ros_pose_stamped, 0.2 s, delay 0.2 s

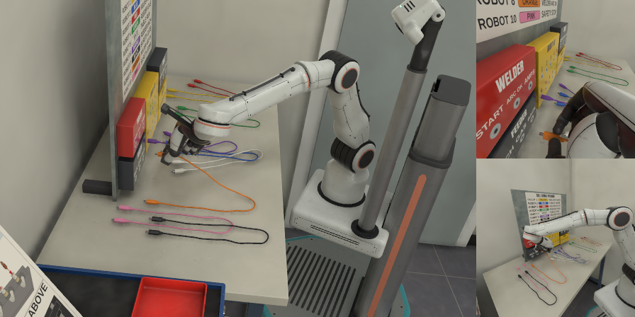R 526 432 111, 45 18 -88, 36 -93 -1, 0, tips 25 52 154, 26 79 156, 10 62 93, -14 58 83, -30 58 75. Base. Camera -102 1474 918, 30 -78 -55, -90 -42 11
pose: {position: {x: 0.5259, y: 0.4322, z: 0.1107}, orientation: {x: -0.953, y: -0.176, z: -0.243, w: 0.048}}
gripper: {position: 0.0000}
thumb: {thumb_x: 0.0245, thumb_y: 0.0516, thumb_z: 0.1540}
index: {index_x: 0.0259, index_y: 0.0794, index_z: 0.1563}
middle: {middle_x: 0.0095, middle_y: 0.0624, middle_z: 0.0929}
ring: {ring_x: -0.0136, ring_y: 0.0582, ring_z: 0.0827}
little: {little_x: -0.0302, little_y: 0.0582, little_z: 0.0750}
base: {forward: 0.0000, left: 0.0000, turn_left: 0.000}

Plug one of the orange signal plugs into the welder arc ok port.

pose: {position: {x: 0.5465, y: 0.4275, z: 0.1611}, orientation: {x: -0.955, y: -0.172, z: -0.237, w: 0.042}}
gripper: {position: 0.0002}
thumb: {thumb_x: 0.0264, thumb_y: 0.0652, thumb_z: 0.1479}
index: {index_x: 0.0289, index_y: 0.0663, index_z: 0.1492}
middle: {middle_x: 0.0095, middle_y: 0.0636, middle_z: 0.0891}
ring: {ring_x: -0.0146, ring_y: 0.0607, ring_z: 0.0798}
little: {little_x: -0.0301, little_y: 0.0589, little_z: 0.0730}
base: {forward: 0.0002, left: 0.0001, turn_left: 0.000}
